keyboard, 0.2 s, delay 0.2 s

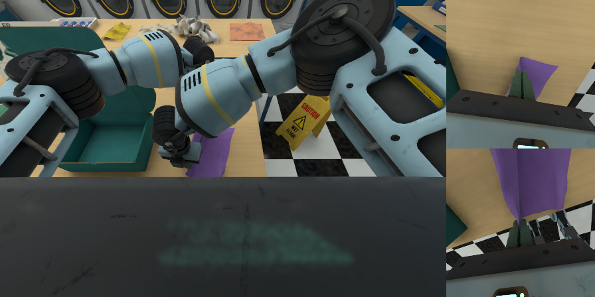R -122 472 208, -1 100 0, 99 1 -15, 2. L -73 443 441, -1 100 -1, 99 1 -11, 2. Base. Head 0 60. Camera 561, 0 87 50, 100 0 0

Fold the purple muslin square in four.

R> d11 f3 s1 z3 L> d18 f6 s2 x2
